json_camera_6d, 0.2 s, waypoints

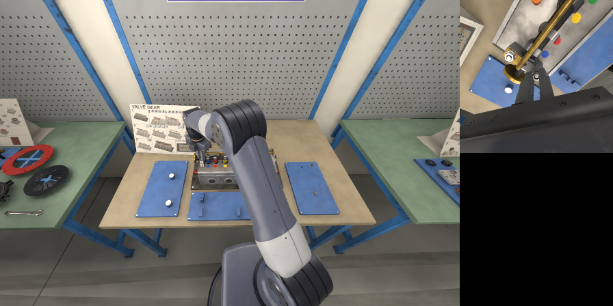R -139 16 794, 0 67 74, 83 41 -37, 12. Base. Head 0 48. Camera 778, 0 -67 -74
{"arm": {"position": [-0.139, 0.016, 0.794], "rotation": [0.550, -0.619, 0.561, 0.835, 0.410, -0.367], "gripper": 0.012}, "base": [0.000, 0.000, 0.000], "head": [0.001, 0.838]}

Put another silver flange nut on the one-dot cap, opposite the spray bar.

{"arm": {"position": [-0.139, 0.017, 0.795], "rotation": [0.674, -0.542, 0.501, 0.739, 0.497, -0.455], "gripper": 0.000}, "base": [0.000, 0.000, 0.000], "head": [0.000, 0.837]}
